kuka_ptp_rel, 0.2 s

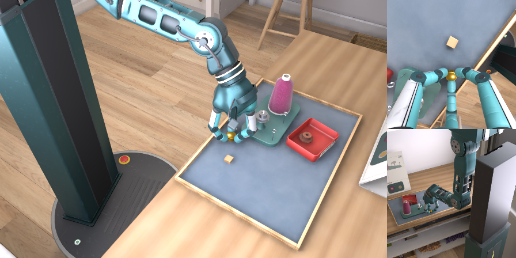R joints 4 -5 81 -16 -38 -154, 396 -42 794, 0 0 -100, -94 35 0, 19, tips 0 -18 153, 15 8 153, -16 9 153. Torso joints 831. Base. Camera 473 -587 1368, -21 67 -72, 96 29 -1

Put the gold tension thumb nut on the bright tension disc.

PTP_REL {A1 -0.04, A2 -0.91, A3 4.89, A4 2.11, A5 -3.59, A6 -3.00}
GRIP(4.1)
